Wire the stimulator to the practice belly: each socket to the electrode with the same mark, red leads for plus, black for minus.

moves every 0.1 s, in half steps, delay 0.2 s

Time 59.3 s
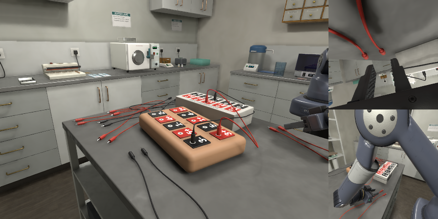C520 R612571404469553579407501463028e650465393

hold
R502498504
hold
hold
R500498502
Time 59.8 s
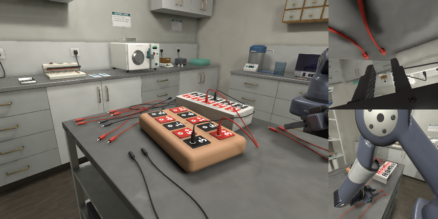C520 R613571404469553579407500463028e650464393

hold
R498500506
R489504531
R479510554
R477518558500498500500
R482522545
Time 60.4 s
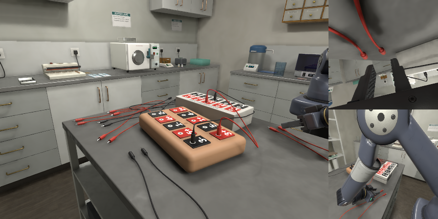C520 R610572410469553579407500463028e647464395

R490528529
R494530520
R497524510
R500518504
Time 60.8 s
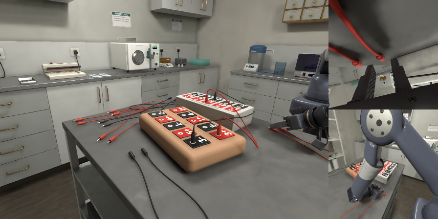C520 R608578417469553579407501463028e643467396

R500508500
R500504500
R500504500498500500472
hold
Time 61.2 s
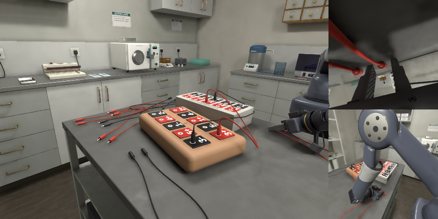C520 R607580418469553579407501463028e642469395

hold
hold
hold
hold
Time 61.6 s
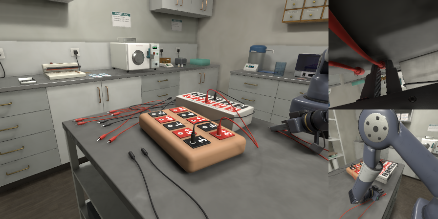C520 R608580417469553579407501463010e642469395

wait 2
R496486502
R496466502496498500500
R500442504484504499500
R501426506470508498500
R501420506464510495500
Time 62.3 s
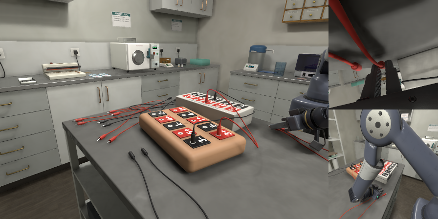C520 R607575417469555577407500463010e644461400

R501422506462510495500
R501424506462510495500
R500422506464510495500
R494424505464510495500
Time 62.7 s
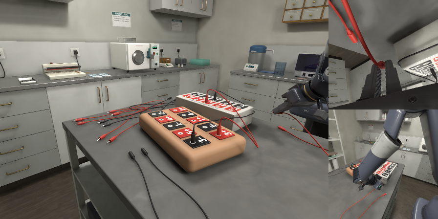C520 R607558418476575561405494471010e653441421

R485426507462510495500
R473432508462510495500
R459440509464510495500
R445454509464510495500
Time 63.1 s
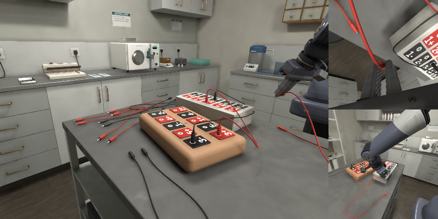C520 R605542419483591539402490480010e664431440

R435466511464508495500
R429480512464508497500
R425494512462510497500
R423504510462510495500
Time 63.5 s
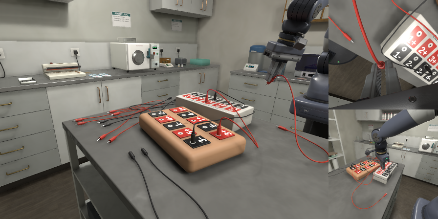C520 R592533421489599513401490490010e662430447

R425510510464510495500
R425520510462510497500
R431532510462510497500
R451550508462510497500
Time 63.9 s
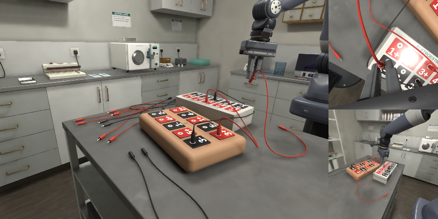C520 R576534423493599486400493501010e649434450

R472564504462510497500
R488562499462510497500
R498548498466508497500
R502526500478506498500
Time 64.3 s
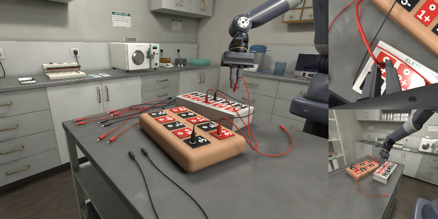C520 R566546424494591459401497510010e636441455

hold
hold
hold
hold
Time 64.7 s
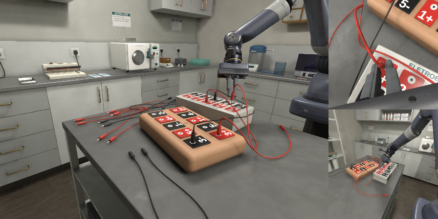C520 R566551424493585447401500514010e633443457

hold
R502500498
hold
R502500498
hold
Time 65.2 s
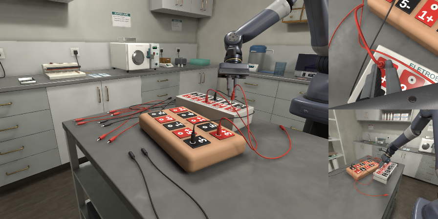C520 R566551423493585448401500514010e633443456

hold
hold
R502518502
R500536502
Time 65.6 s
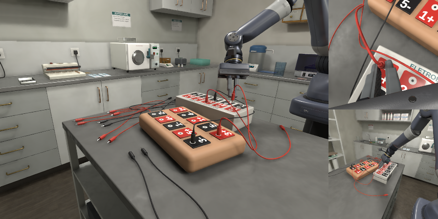C520 R566551423493585448401500514010e633443456

R500530502
R502516502
R502508500
R502508500
